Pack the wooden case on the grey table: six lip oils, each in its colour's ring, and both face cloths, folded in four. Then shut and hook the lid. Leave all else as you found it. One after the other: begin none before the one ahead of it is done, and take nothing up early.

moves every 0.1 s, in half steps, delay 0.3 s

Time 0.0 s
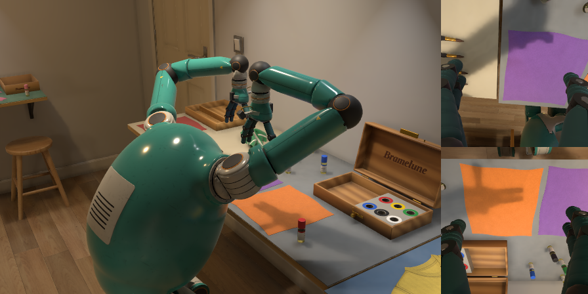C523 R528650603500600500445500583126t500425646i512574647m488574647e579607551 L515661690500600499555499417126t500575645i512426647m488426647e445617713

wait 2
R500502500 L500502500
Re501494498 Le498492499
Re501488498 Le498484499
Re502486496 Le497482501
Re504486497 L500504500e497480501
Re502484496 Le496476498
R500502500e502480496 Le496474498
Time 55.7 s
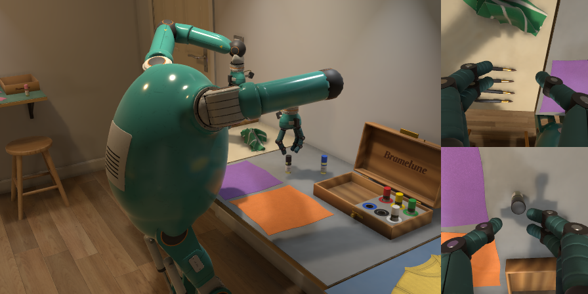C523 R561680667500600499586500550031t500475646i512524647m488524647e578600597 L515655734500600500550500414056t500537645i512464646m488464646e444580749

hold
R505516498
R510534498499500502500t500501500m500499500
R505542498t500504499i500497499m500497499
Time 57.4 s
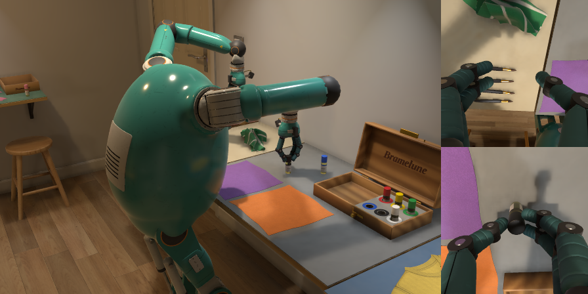C523 R561689668500600500586501550015t500484646i512517647m488516647e577606600 L515655734500600500550500414056t500537645i512464646m488464646e444580749

Ri500493497
Ri500492497m500493497
hold
hold
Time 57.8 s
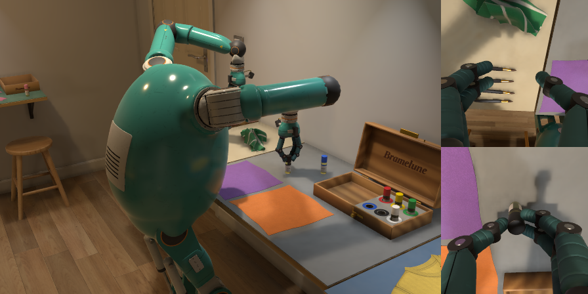C523 R561689668500600500586501550014t500485645i512516647m488515647e577606600 L515655734500600500550500414056t500537645i512464646m488464646e444580749

R500476500
R501450498
R508424488
R517414473e507444461
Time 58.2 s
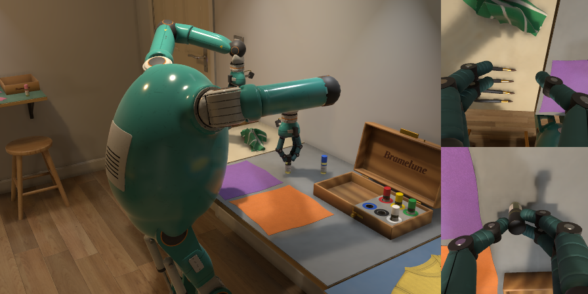C523 R561689668500600500586501550013t500485645i512516647m488515646e577606600 L515655734500600500550500414056t500537645i512464646m488464646e444580749

R538436443e514452433
R555474411e518476405
R563496395e517492393
R565500396e509494392
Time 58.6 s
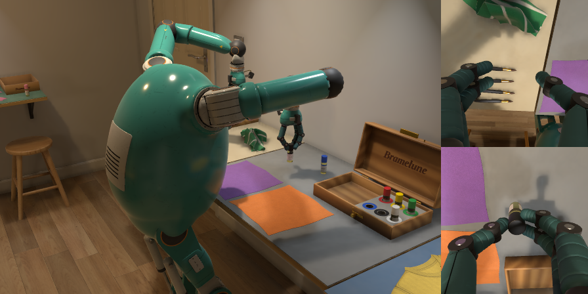C523 R563674665500600500586500550013t500485645i512516647m488515646e578597595 L515655734500600500550500414056t500537645i512464646m488464646e444580749

R565504396e501498394
R565502396e493496397
R563504395e486496403
R565504396e481496409
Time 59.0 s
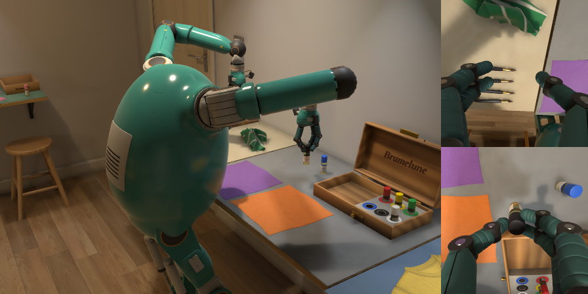C523 R576671644500600500586500550013t500485645i512516647m488515646e581593573 L515655733500600500550500414056t500537645i512464646m488464646e444581749

R565502396e476496416
R565504396e473498421
R565502394e471496429
R565504396e472498438
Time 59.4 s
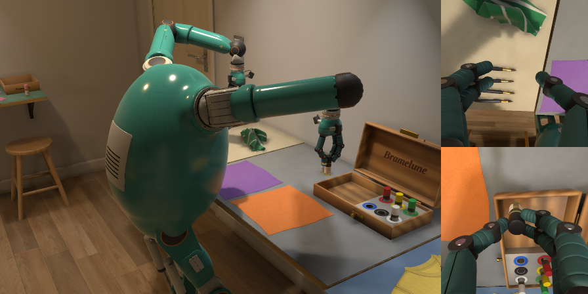C523 R590672621500600500586500550013t500485645i512516647m488515646e579592551 L515655734500600500550500414056t500537645i512464646m488464646e444580749

R565502396e472498447
R564502397
R559508404
R550514417
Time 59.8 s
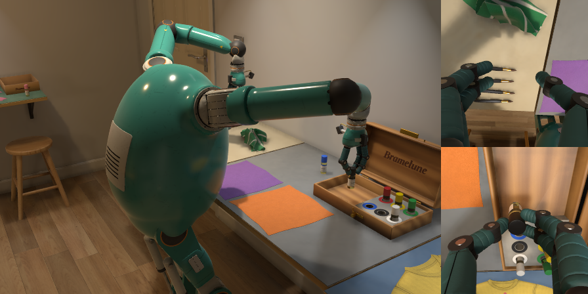C523 R604673598499600500586501550013t500485645i512516647m488515646e572592535 L515655734500600500550500414056t500537645i512464646m488464646e444581749

R535522444
R519528469
R508520488
hold
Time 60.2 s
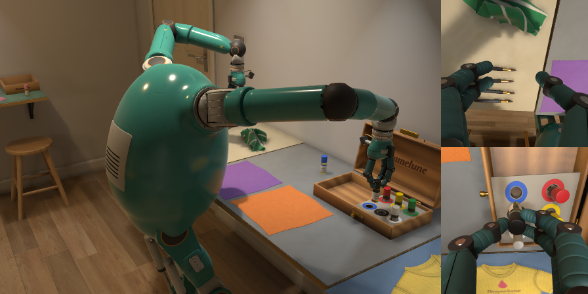C523 R617674577499600500586501550013t500485645i512516647m488515646e568593527 L515655733500600500550500414056t500537645i512464646m488464646e444580749

hold
hold
R499510502502500496500
R499522502503500493500
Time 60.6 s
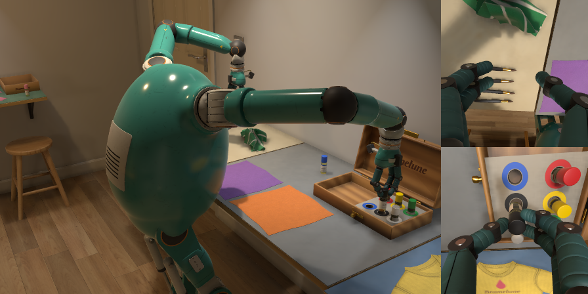C523 R620678573499600500586501550013t500485645i512516647m488515646e568594526 L515655734500600500550500414056t500537645i512464646m488464646e444580749

R498526499
R498526499
R499530502
R500530500
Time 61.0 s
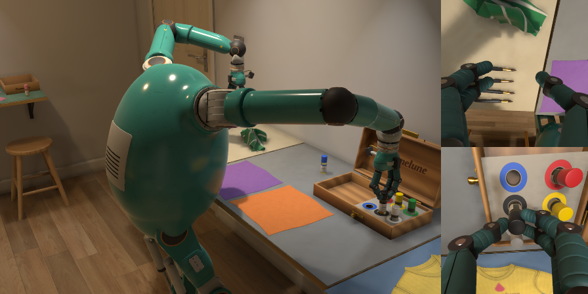C523 R620681573502600501586497550013t500485645i512516647m488515646e568595526 L515655734500600500550500414056t500537645i512464646m488464646e444580749

R500520500
hold
hold
hold
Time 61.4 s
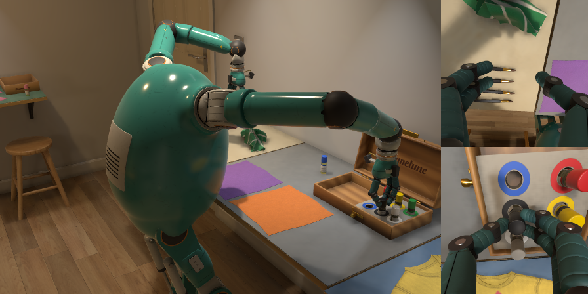C523 R620687573502600501586497550013t500485645i512516647m488515646e569597526 L515655734500600500550500414056t500537645i512464646m488464646e444580749

Rt500505499i500496499m500496499
Rt500501500i500499500m500499500
Rt500499500i500502500m500502500
Rt500497500i500503500m500503500
Rt500496500i500504500m500504500
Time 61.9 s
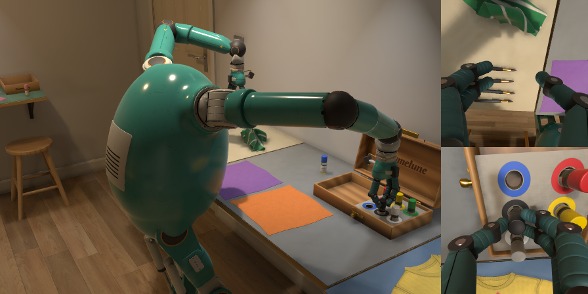C523 R620688573502600501586497550014t500485646i512516647m488515647e569598527 L515655734500600500550500414056t500537645i512464646m488464646e444580749

Rt500494500i500505500m500506500
Rm500504500
hold
Ri500501500
hold
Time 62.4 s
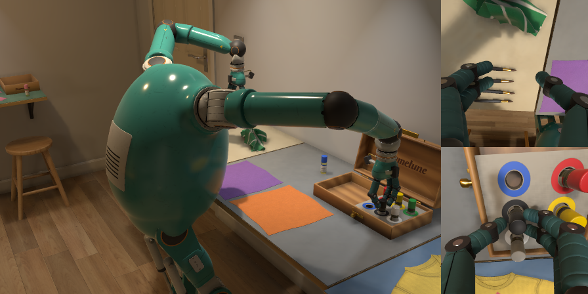C523 R620688573502600501586497550022t500480646i512520647m488520647e569598526 L515655734500600500550500414056t500537645i512464646m488464646e444580749

R500488500
R500466500
R496452518t500497500i500502500m500502500e496476500
R485452550
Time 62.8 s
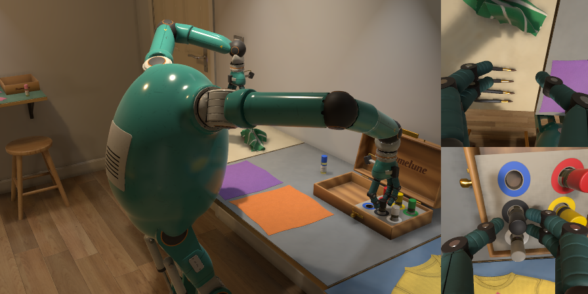C523 R620687573502600501586497550028t500477646i512522647m488522647e569598526 L515655734500600500550500414056t500537645i512464646m488464646e444580749

R476466584t500498500
R471486608499500502500
R468500620
R467504622e537506577
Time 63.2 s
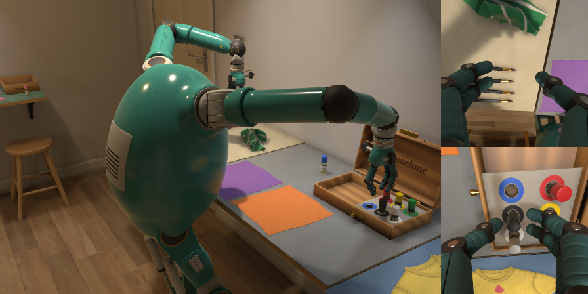C523 R617678580503600501586497550031t500475646i512524647m488523647e569594527 L515655733500600500550500414056t500537645i512464646m488464646e444580749

R466504619499500502500e532504582
R465504621e529510589
R465506621e525512593
R466504619e518512597
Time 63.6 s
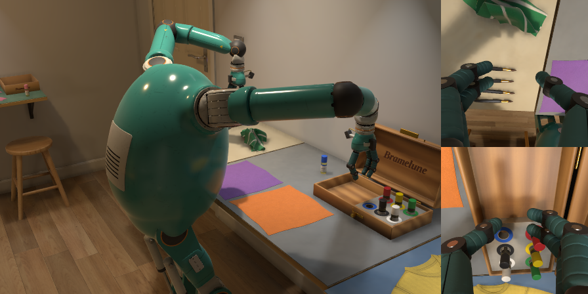C523 R610678606502600501586498550032t500475646i512524647m488524647e576595541 L515655734500600500550500414056t500537645i512464646m488464646e444580749

R466506619e512514601
R468502620502500501500e506514605
R467506617499500502500e498516607
R468504615e490516606
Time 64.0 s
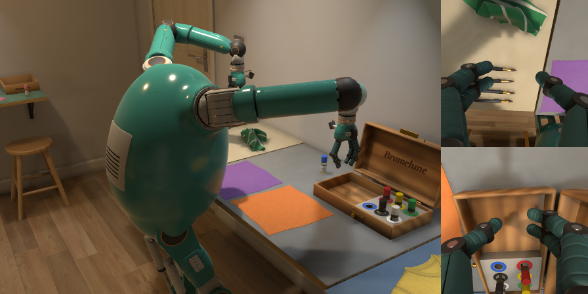C523 R603679633501600500586499550032t500475646i512524647m488524647e581598562 L515655734500600500550500414056t500537645i512464646m488464646e444580749

R472502597e484514590
R478502569e485512566
R488500541e489506537
R495502515e496502514
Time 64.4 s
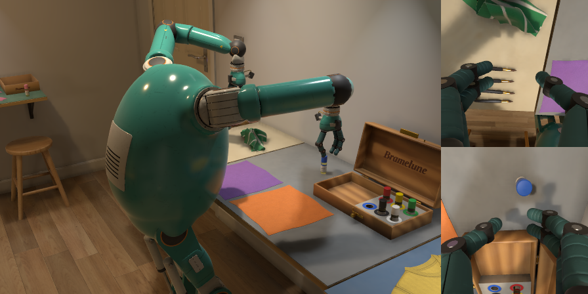C523 R595680658500600499586500550032t500475646i512524647m488524647e581601586 L515655734500600500550500414056t500537645i512464646m488464646e444580749

hold
hold
hold
hold
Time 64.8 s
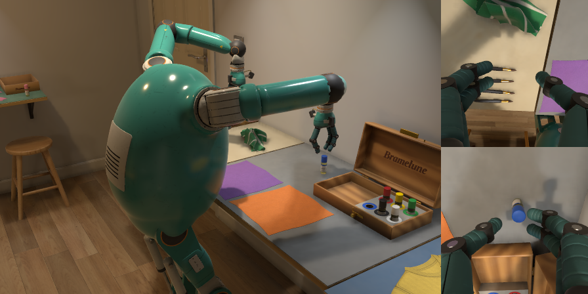C523 R593680666500600500586500550032t500475646i512524647m488524647e578603596 L515655734500600500550500414056t500537645i512464646m488464646e444580749

R504518500
R507538499t500501500i500499500m500499500
R505546498t500504499i500496499m500497499
R503540499t500503500i500497500m500497500
R500524500t500504499i500496499m500497499
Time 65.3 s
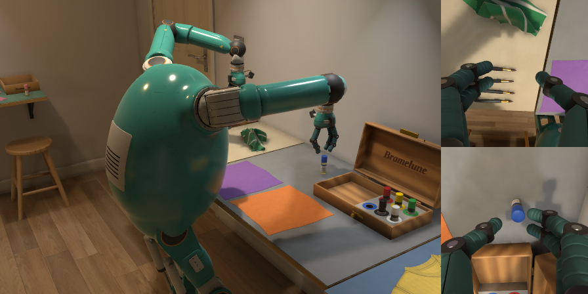C523 R594681666500600500586500550032t500475646i512524647m488524647e578604596 L515655734500600500550500414056t500537645i512464646m488464646e444580749

Rt500499500i500499500m500501500
Rt500499500m500499500
Rt500503500i500496500m500497500
Ri500495500m500496500
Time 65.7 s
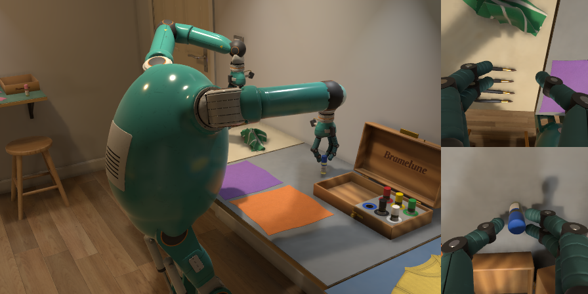C523 R594689665500600500586500550026t500478645i512521647m488521646e578609597 L515655734500600500550500414056t500537645i512464646m488464646e444580749

Rt500504500m500496500
Rt500504500i500495500m500496500
Rt500504500i500495500m500496500
Rt500504500i500495500m500496500
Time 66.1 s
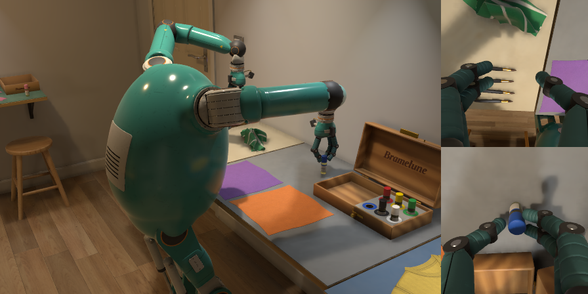C523 R594689665500600500586500550020t500481645i512517647m488519646e578609597 L515655734500600500550500414056t500537645i512464646m488464646e444580749

Rt500500501i500499500m500501500
Rt500504498i500497498m500498499
Rt500508497i500494497m500495498
Rt500510496i500492497m500493498
Rm500493498
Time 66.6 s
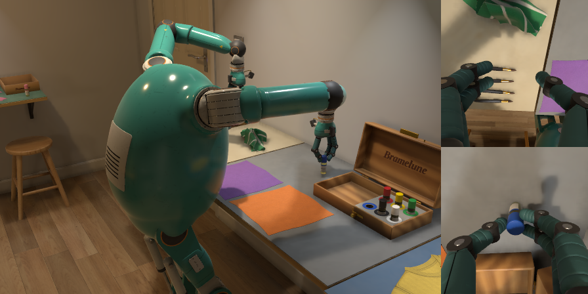C523 R594689665500600500586500550015t500483646i512514647m488516647e578609597 L515655734500600500550500414056t500537645i512464646m488464646e444580749

Rm500493498
hold
hold
R500478500
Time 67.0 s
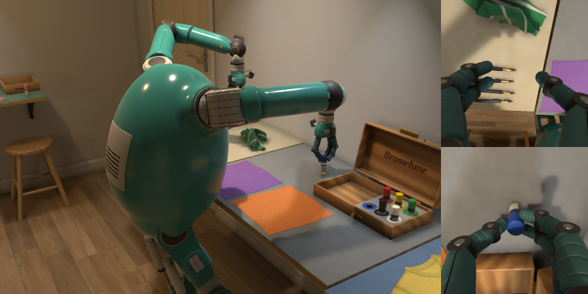C523 R594689665500600500586500550013t500484645i512514646m488515646e578609597 L515655734500600500550500414056t500537645i512464646m488464646e444580749

R501452498
R503422488e505452480
R507412470499500502500e506444463
R516438433e513456431
R524476398e515476403
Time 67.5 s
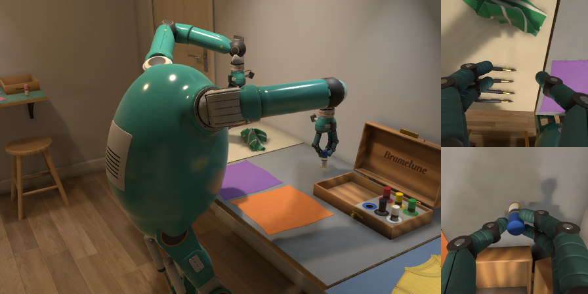C523 R594682665500600500586500550013t500484645i512514646m488515646e578606595 L515655734500600500550500414056t500537645i512464646m488464646e444580749

R529496383e511486392
R529500381e503488391
R528506380e495494394
R528502380e488494399
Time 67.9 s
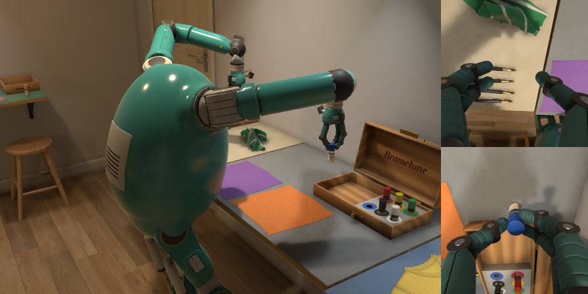C523 R598671648500600500586500550013t500484645i512514646m488515646e581597581 L515655734500600500550500414056t500537645i512464646m488464646e444580749

R529502381e481490405
R528506380
R527504382
R527506382
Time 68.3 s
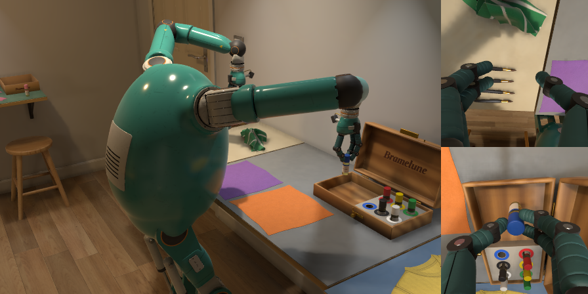C523 R605672622500600500586500550013t500484645i512514646m488515646e580594557 L515655734500600500550500414056t500537645i512464646m488464646e444580749

R527508391
R523512405
R515522436
R509528467
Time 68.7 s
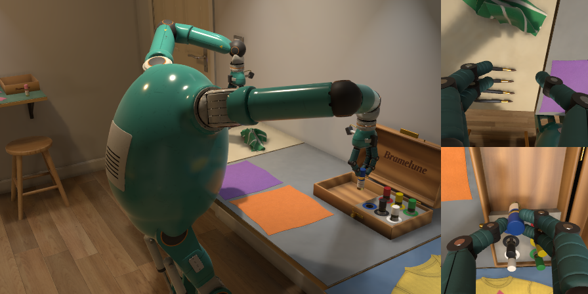C523 R611673596500600500586500550013t500484645i512514646m488515646e574594537 L515655733500600500550500414056t500537645i512464646m488464646e444580749

R503520488
hold
R500500500
hold
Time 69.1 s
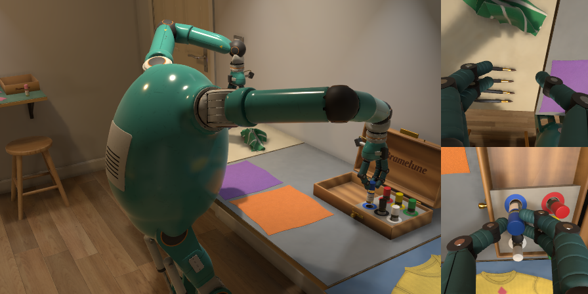C523 R614678583499600500586501550013t500484645i512514646m488515646e570595529 L515655734500600500550500414056t500537645i512464646m488464646e444580749

R500502500
R499510502499500497500e502494505
R499520502497500496500
R501524503
R500526500
